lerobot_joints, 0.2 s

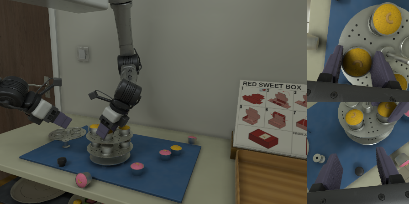R joints -38 30 -49 114 24 -23 134, 23 -15 191, 18 76 -63, 97 -23 0, 58. L joints -10 21 -46 106 33 -97 64, 127 90 147, -48 -13 -87, -26 97 0, 48. Torso joints 704. Base. Camera 676 -398 426, -56 80 -23, 81 58 4
{"right_j1.pos": -38.4, "right_j2.pos": 29.8, "right_j3.pos": -48.7, "right_j4.pos": 114.2, "right_j5.pos": 24.0, "right_j6.pos": -23.1, "right_j7.pos": 133.7, "right_grip.pos": 62, "left_j1.pos": -10.4, "left_j2.pos": 21.3, "left_j3.pos": -46.2, "left_j4.pos": 105.8, "left_j5.pos": 33.4, "left_j6.pos": -96.7, "left_j7.pos": 63.7, "left_grip.pos": 51, "t1.pos": 703.9, "forward.pos": 0.0, "left.pos": 0.0, "turn_left.pos": 0.0}

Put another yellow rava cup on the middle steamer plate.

{"right_j1.pos": -38.4, "right_j2.pos": 29.8, "right_j3.pos": -48.7, "right_j4.pos": 114.2, "right_j5.pos": 24.0, "right_j6.pos": -23.1, "right_j7.pos": 133.7, "right_grip.pos": 62, "left_j1.pos": -10.4, "left_j2.pos": 21.3, "left_j3.pos": -46.3, "left_j4.pos": 105.4, "left_j5.pos": 33.3, "left_j6.pos": -96.4, "left_j7.pos": 63.5, "left_grip.pos": 61, "t1.pos": 704.0, "forward.pos": -0.1, "left.pos": 0.0, "turn_left.pos": 0.0}
